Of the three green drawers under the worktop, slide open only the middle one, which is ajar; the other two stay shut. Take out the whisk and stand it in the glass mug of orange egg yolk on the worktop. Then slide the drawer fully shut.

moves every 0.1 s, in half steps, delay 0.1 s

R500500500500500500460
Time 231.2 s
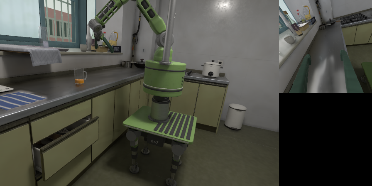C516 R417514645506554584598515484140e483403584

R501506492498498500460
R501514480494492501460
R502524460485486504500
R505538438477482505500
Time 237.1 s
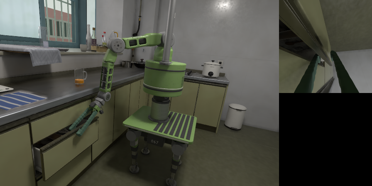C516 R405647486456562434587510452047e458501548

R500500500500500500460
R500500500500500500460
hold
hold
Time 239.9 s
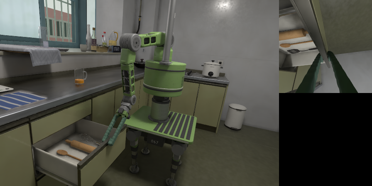C516 R467647461468567433591503459019e489495509

R543498482500496500531
R530498486
R519498491500498500500
hold
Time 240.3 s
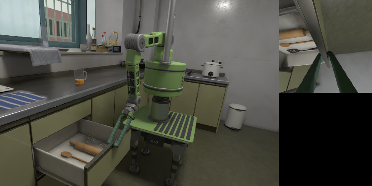C516 R474647458468567433592504460020e494495505

R503498496
hold
hold
hold
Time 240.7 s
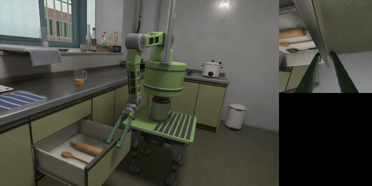C516 R474647458469567433592504460050e495495505

hold
R503484505501504492500
R505464511502508484500
R504452517505512478500
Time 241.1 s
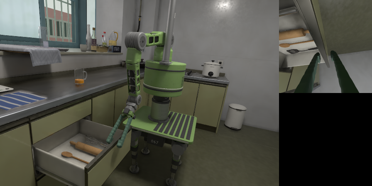C516 R474643459471569434591498458050e494489505

R501450520506518475494
R495460522504522472500
R489476523504524472500
R485494524506524475500
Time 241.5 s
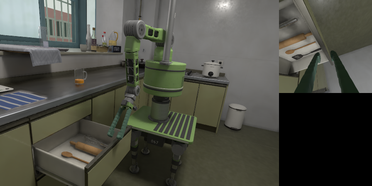C516 R474634464475577441581483444044e490474507

R481502524505526477500
R479506523505528477500
R479506523505528478500
R479506523505528480500
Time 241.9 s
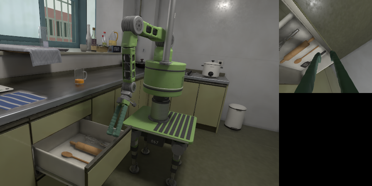C516 R469635469478583449563472428044e487470510

R478506525507528481500
R480508526507528479500
R480510526507530479500
R482512528509530481500
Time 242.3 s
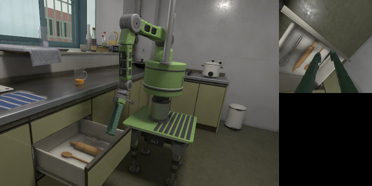C516 R464637475481589458540468414044e483467514

R484514530509528481500
R483514532509528481500
R487518533511530481500
R489520533512530484500
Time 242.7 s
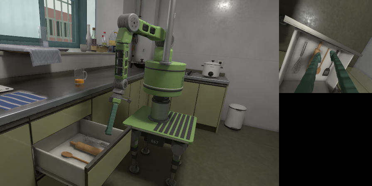C516 R461640481486594468515470406044e480467517

R489522537514528486500
R489524539516528486500
R492528541520528489500
R492530541521528491500
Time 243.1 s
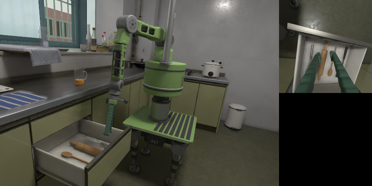C516 R459646490491598482491481402044e478470518

R494530542521526493500
R494532544523524497500
R490534543524524501500
R488540541523522505500
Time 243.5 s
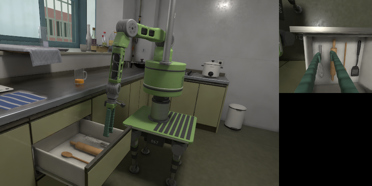C516 R458653501492600501472499404044e479477516

R489546535519516507500
R490556525512510504500
R492558513506504503500
R495538505
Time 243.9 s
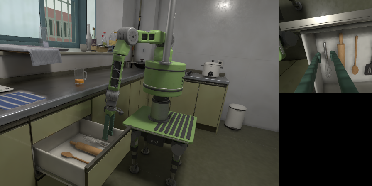C516 R456665507490599512464507407044e480490515

hold
hold
hold
R500506500
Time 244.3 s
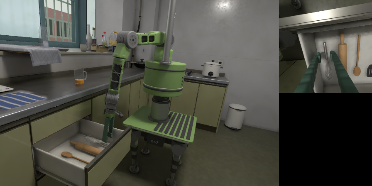C516 R455667507490599512464507407044e480492515

R498514502
R495528503
R494540503
R495546505
